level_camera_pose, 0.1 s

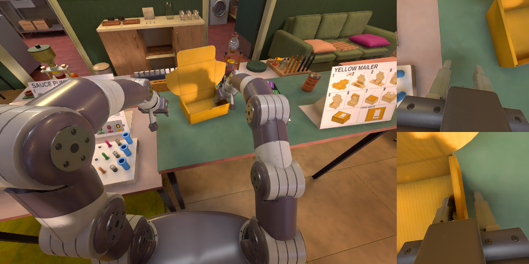R 110 505 664, -21 84 50, 92 0 39, 40. L -163 422 471, 2 85 53, 100 -1 -3, 40. Base. Head 0 49. Camera 528, -1 76 65, 100 1 0
R528626416479584550592500539040 L459605368502585553600499497040 B500500500 E500500

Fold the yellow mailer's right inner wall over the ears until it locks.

R527623416479584550592500539040
